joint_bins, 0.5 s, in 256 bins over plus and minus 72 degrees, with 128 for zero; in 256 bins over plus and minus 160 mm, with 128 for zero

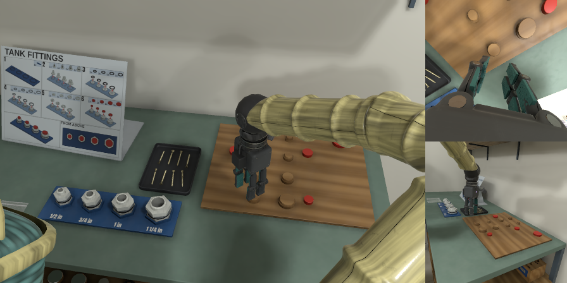R joints 149 37 27 116 -53 -60 93, 648 -252 99, 0 0 -100, -77 -64 0, 39. Torso joints 506. Base. Camera -40 -262 869, 73 11 -67, 14 -99 -1

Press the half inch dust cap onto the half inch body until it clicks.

129 139 115 119 123 127 126 88 129 128 128 128
